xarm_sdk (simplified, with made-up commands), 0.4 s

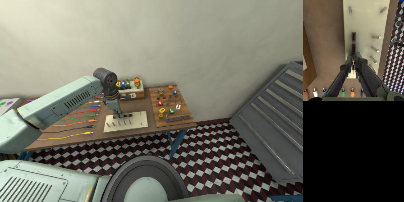R 601 134 37, 0 0 -100, -100 -2 0, 8. Base. Head -7 47. Camera 235 -10 517, 68 -8 -73, -12 -99 0
arm.set_servo_cartesian([600.6, 134.3, 36.9, -180.0, 0.3, -88.6])
arm.set_gripper_position(57)
base.move(0.0, 0.0, 0.0)
head.move(-6.8, 46.9)

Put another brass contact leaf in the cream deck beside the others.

arm.set_servo_cartesian([600.7, 134.2, 43.8, -180.0, 0.3, -88.6])
arm.set_gripper_position(99)
base.move(-0.1, 0.2, 0.0)
head.move(-6.8, 46.8)
